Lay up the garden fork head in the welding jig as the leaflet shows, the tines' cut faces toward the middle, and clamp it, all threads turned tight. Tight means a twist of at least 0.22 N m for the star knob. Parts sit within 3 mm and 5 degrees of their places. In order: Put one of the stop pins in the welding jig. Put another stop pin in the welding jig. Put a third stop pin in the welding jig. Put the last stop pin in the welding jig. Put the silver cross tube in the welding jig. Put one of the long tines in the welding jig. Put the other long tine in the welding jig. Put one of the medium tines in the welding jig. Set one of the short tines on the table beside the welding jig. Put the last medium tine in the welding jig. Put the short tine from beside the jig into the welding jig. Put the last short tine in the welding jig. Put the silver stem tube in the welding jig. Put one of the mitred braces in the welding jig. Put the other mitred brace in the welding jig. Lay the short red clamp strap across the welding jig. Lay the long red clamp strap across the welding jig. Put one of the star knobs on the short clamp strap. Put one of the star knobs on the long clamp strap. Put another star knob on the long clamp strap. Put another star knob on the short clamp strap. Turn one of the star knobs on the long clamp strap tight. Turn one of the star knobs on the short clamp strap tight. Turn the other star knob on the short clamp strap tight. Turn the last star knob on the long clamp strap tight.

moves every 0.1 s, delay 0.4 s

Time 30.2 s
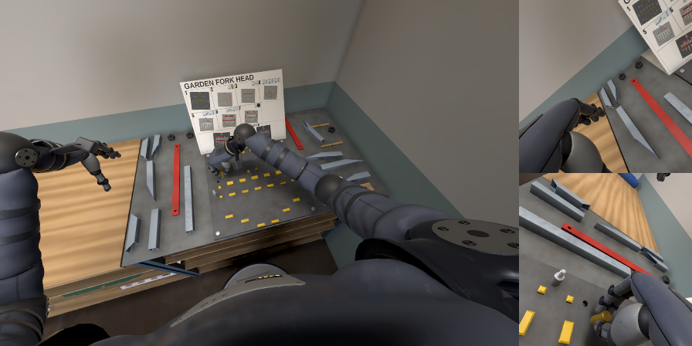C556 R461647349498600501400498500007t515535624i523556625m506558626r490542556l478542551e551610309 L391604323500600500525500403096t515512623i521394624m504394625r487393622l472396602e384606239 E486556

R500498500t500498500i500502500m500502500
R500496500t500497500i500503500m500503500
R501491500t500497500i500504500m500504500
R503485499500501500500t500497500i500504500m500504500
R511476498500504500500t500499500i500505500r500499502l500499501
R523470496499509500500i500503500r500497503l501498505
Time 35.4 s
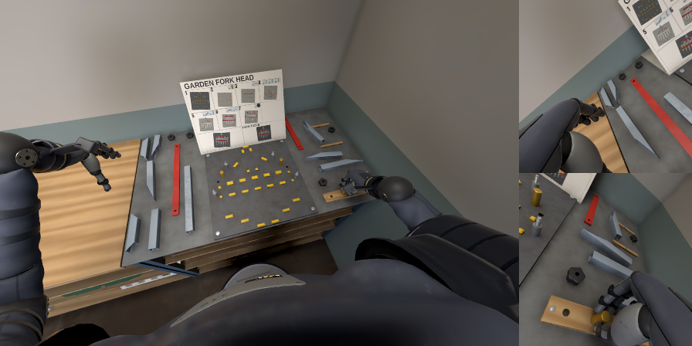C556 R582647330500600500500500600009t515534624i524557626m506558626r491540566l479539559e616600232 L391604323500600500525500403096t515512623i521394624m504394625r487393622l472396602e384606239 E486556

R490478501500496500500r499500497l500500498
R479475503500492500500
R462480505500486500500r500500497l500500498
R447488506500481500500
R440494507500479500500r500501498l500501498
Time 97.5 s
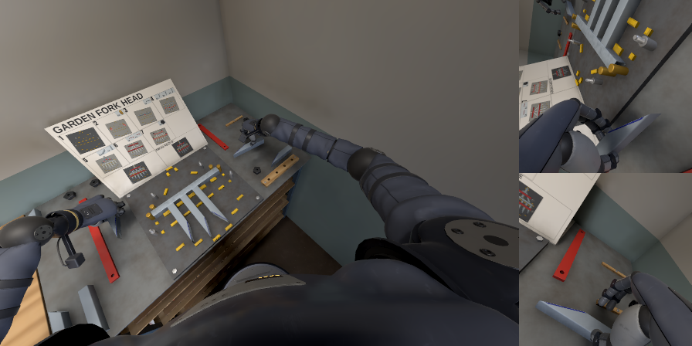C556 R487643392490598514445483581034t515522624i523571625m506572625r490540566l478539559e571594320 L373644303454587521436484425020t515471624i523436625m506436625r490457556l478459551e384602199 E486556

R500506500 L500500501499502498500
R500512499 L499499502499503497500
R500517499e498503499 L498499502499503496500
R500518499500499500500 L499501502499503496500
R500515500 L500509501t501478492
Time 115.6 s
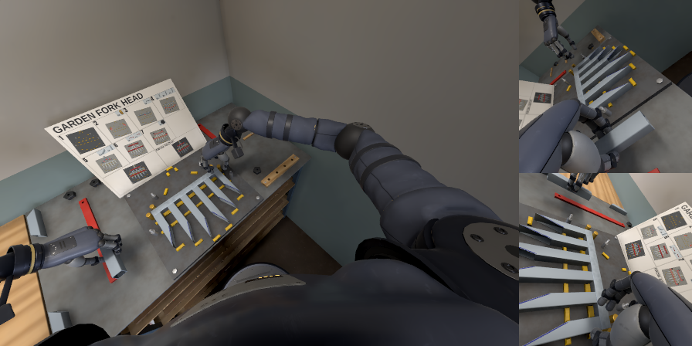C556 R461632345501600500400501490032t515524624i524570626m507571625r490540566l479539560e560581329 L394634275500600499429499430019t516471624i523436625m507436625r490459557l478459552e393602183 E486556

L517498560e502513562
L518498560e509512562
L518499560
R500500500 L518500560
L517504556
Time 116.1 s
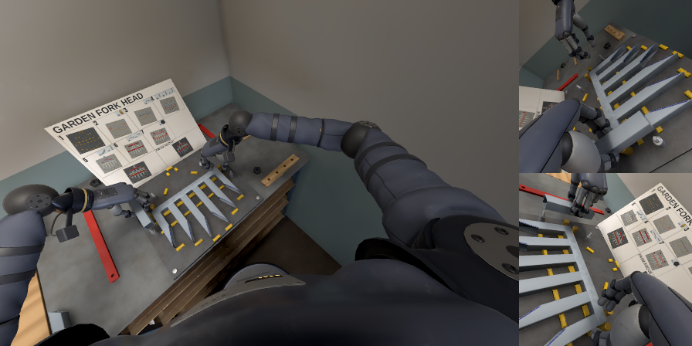C556 R461630344500600500400500510031t515524624i524570626m507570625r490540566l479539560e563580329 L403633307499600499428499430019t516471624i523436625m507436625r490457556l478459551e382605214 E486556

L516511549
L512516536
L506518519
L502514506
L501507500
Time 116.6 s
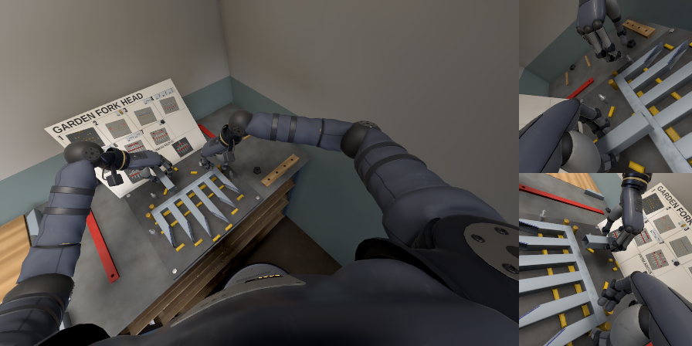C556 R461630344500600500400500510031t515524624i524570626m507570625r490540566l479539560e563580329 L412635339500600499429499430019t516471624i523436625m507436625r490457556l478459551e389608247 E486556

hold
L501500500
hold
hold
L501506500500501500500
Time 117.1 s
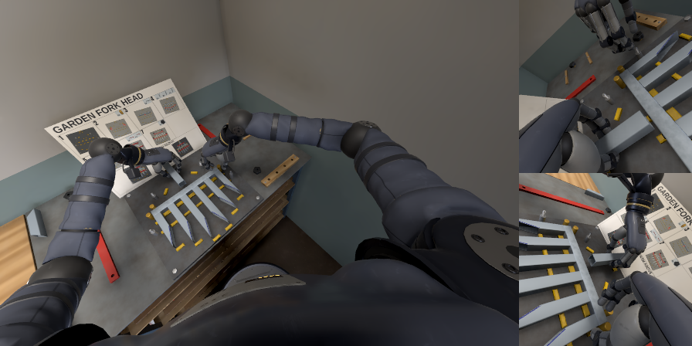C556 R461630344500600500400500510031t515524624i524570626m507570625r490540566l479539560e563580329 L414641346500600500429500430019t516471624i523436625m507436625r490457556l478459551e394609255 E486556

L501512500500502501500
L501512500
L501509499
L502505498
L502503497
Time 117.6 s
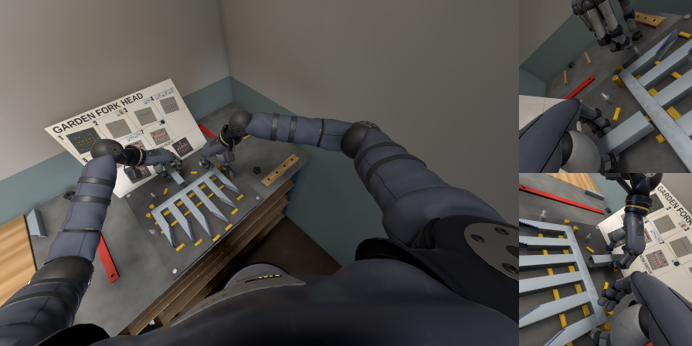C556 R461630344500600500400500510031t515524624i524570626m507570625r490540566l479539560e563580329 L414643346500600500428500431019t516471624i523436625m507436625r490457556l478459551e395610255 E486556

L502503498
L500505499t500478492i499510497
L500506500
L501505500
L501503499
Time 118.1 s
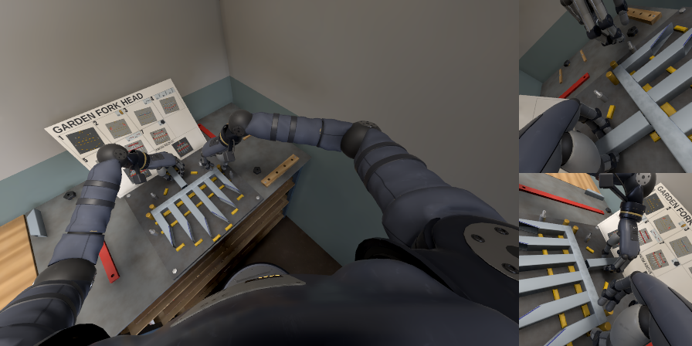C556 R461630344500600500400500510031t515524624i524570626m507570625r490540566l479539560e563580329 L415647346499600500427499431019t515471624i523436625m507436625r490457556l478459551e396611254 E486556

hold
hold
hold
Lt500489497i499505499m499506498
L500499500t500501500i500501500m500501500
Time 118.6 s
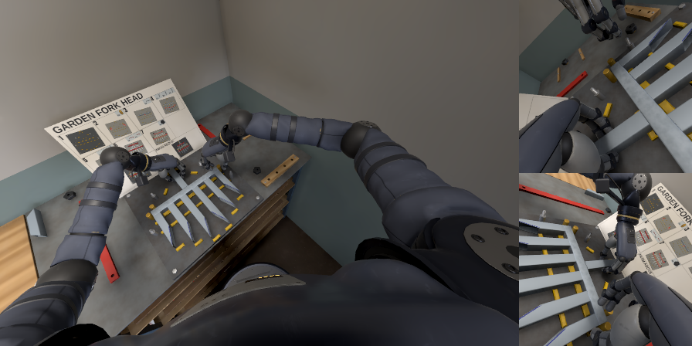C556 R461630344500600500400500510031t515524624i524570626m507570625r490540566l479539560e563580329 L415650346499600500427499431019t515471624i524436625m507436625r490457556l478459551e396612253 E486556

L500498500t500501500i500499500m500499500
L500496500t500502500i500497500m501497500
L500491500t500503500i500496500m500496500
L498485499500498500500
L489478495500491499500i500499500
L477475490499482498500i500499500m500498500r500500503l500500503
L465480486499473498500r500501504l500501503
L458487482499467498500r500502507l501502506e490503471
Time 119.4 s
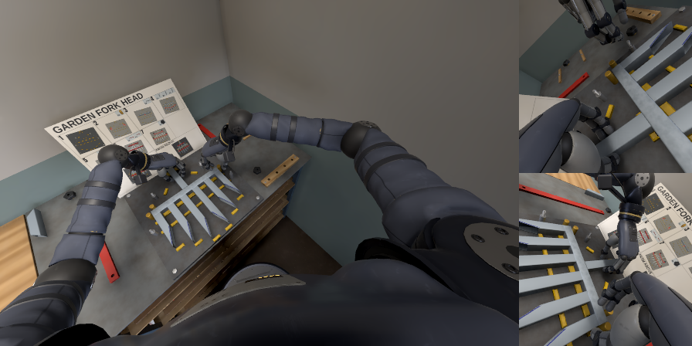C556 R461630344500600500400500510031t515524624i524570626m507570625r490540566l479539560e563580329 L415647346499600500428499431027t515474624i524432625m507432626r490457556l478459551e396611254 E486556

L455492481499465497500r500501504l500501503e494504470
L455495481499465497500r500499503l500500503
L455496482499464497500r500500502l500500502
L455496481499464497500r500500502
L455495481500464497500
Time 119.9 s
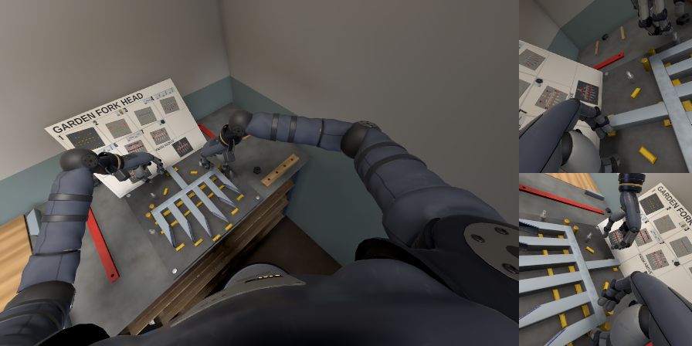C556 R461630344500600500400500510031t515524624i524570626m507570625r490540566l479539560e563580329 L399637339503600499466500406030t515476624i524431625m507430626r490459562l478460556e390610244 E486556

L455495481501464498500r500501501l501500501
L455496481501464498500r500501501
L456496481501464498500
L456496480501465498500r500500501l500501501
L456497481501465498500
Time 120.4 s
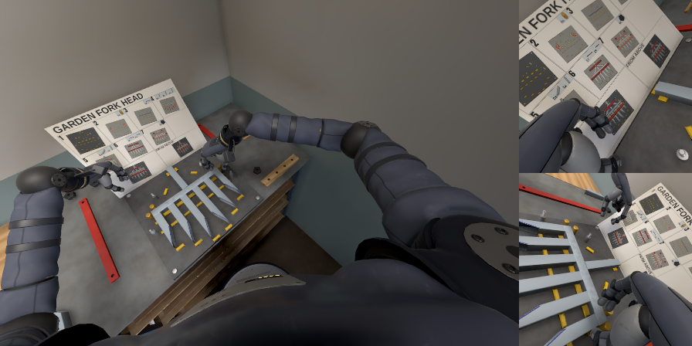C556 R461630344500600500400500510031t515524624i524570626m507570625r490540566l479539560e563580329 L373634328509600503533500406030t515476624i524431625m507430626r490459565l478460558e389612230 E486556

L456497481502464498500
L456496481502464499500
L457496481502464500500
L457496482502464500500
L457498481502464500500
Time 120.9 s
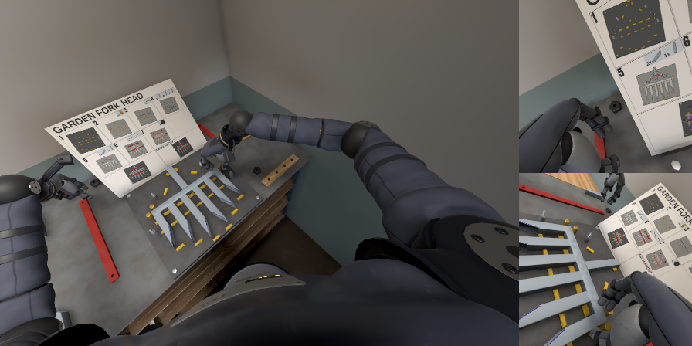C556 R461630344500600500400500510031t515524624i524570626m507570625r490540566l479539560e563580329 L349632318508599513585500448030t515476624i524431625m507430626r490460566l479461560e391614228 E486556

L457500481502464500500
L457503482502464501500
L458507483502464501500
L462517485502467501500
L468525488501472502500
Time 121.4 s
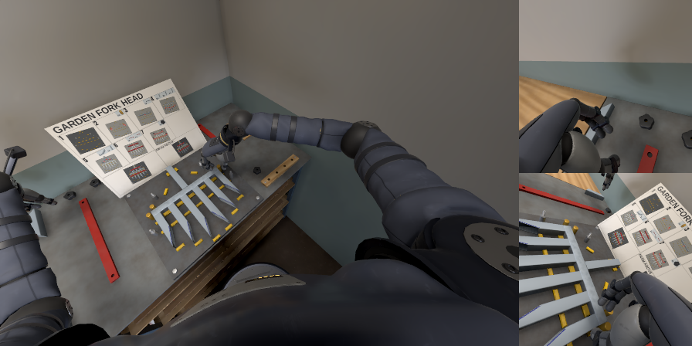C556 R461630344500600500400500510031t515524624i524570626m507570625r490540566l479539560e563580329 L324630307498598521599500514030t515476624i524431625m507430626r490460566l479461560e391613236 E486556

L480526493500483502500
L492521497500493501500
L499512499500498500500
hold
hold
